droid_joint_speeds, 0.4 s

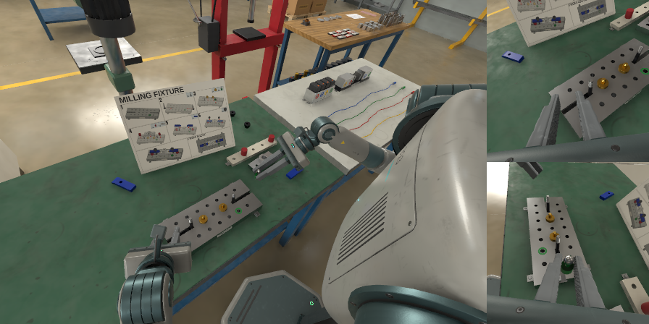R joints -23 36 6 143 -122 67 -24, 385 -215 999, 48 59 -65, 78 -63 1, 21. L joints 5 33 -25 136 -141 73 -1, 479 113 992, 48 -54 -69, -75 -66 0, 28. Torso joints 875. Camera 220 255 1603, 29 -60 -75, -84 -54 10

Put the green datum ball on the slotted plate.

[0.23, -0.27, -0.54, -0.18, -0.32, 0.05, -0.15, 1.00, 0.00, 0.00, 0.00, 0.00, 0.00, 0.00, 0.00, 0.78, 0.000]
